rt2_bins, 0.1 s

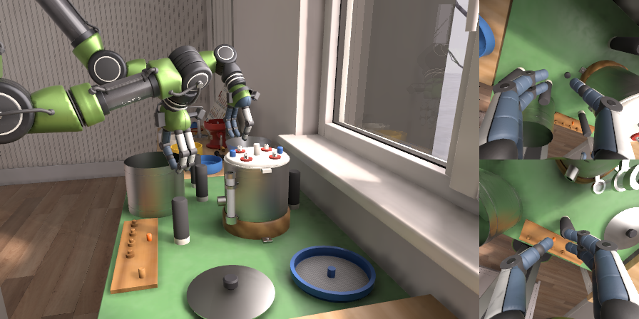R 458 -33 193, 2 1 -100, 57 -82 0, 17, tips 0 -18 145, 12 16 146, -12 17 146. L 657 210 203, 0 0 -100, 44 -90 1, 33, tips 0 25 146, 12 -25 146, -12 -25 147. Base. Camera 450 -850 452, 18 94 -29, 98 -19 -1

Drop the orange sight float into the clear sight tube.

0 113 124 117 127 129 133 221 128 128 128 128 128 128 128 128 128 128 128 128 128 128 128 189 128 128 128 128 128 128 128 128 128 128 128 128
